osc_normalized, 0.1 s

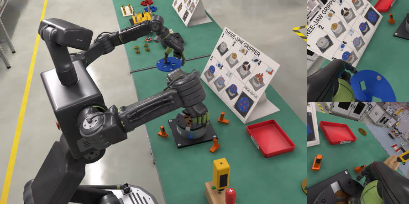R 466 -150 81, 0 1 -100, 26 -96 -1, 27, tips 15 17 124, 15 77 126, 6 43 74, -10 40 66, -21 39 60. L 563 231 151, -14 9 -99, -80 57 16, 48, tips 15 -4 125, 15 -90 126, 6 -45 63, -10 -43 56, -22 -42 51. Base. Camera -41 -980 1003, 27 73 -63, 89 -44 -12

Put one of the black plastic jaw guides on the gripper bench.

[0.000, 0.002, -0.002, 0.000, 0.000, 0.000, 0.41, 0.000, 0.000, 0.000, 0.000, 0.000, 0.000, 0.000, 0.000, 0.000, 0.000, 0.000, 0.000, 0.000, 0.000, 0.000, 0.000, 0.000, 0.000, 0.000, 0.000, 0.000, 0.30, 0.000, 0.000, 0.000, 0.000, 0.000, 0.000, 0.000, 0.000, 0.000, 0.000, 0.000, 0.000, 0.000, 0.000, 0.000, 0.000, 0.000, 0.000]
